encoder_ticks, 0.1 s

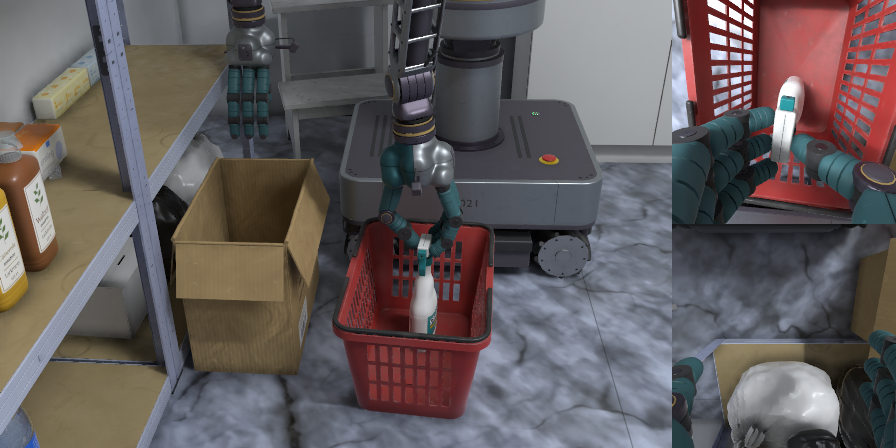R joints -7 94 1 85 -82 21 -2, 550 46 365, 0 0 -100, 0 100 0, 202, tips 0 -119 232, 37 116 235, 0 116 235, -37 116 235. L joints 83 82 6 101 32 -26 66, 106 518 273, -10 0 -100, 100 0 -10, 21, tips 0 23 230, 37 -22 234, 0 -26 235, -37 -20 233. Torso joints 36. Camera 106 1932 1135, 11 -86 -50, -99 -11 -4
1974,3119,2061,3017,1115,2289,2028,202,0,-119,232,37,116,235,0,116,235,-37,116,235,2995,2976,2114,3201,2408,1750,2804,21,0,23,230,37,-22,234,0,-26,235,-37,-20,233,36

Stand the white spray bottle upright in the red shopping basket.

1974,3119,2061,3017,1115,2289,2029,202,0,-119,232,37,116,235,0,116,235,-37,116,235,2997,2976,2115,3203,2405,1747,2805,23,0,24,230,37,-24,234,0,-28,235,-37,-22,233,36
